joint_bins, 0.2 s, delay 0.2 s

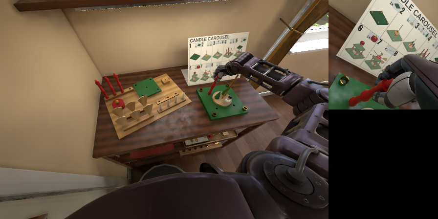R joints 67 73 -74 90 58 -53 42, 538 -419 157, 2 -1 -100, 96 -26 2, 9, tips 12 27 105, 20 48 106, 5 48 105, -8 35 51, -18 33 46. Torso joints 654. Base. Camera 119 -18 602, 53 -12 -84, -22 -98 0

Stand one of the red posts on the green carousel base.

127 128 128 128 127 129 129 0 128 128 128 128 128 128 128 128 128 128 128 128 128 128 128 128 128 128 128
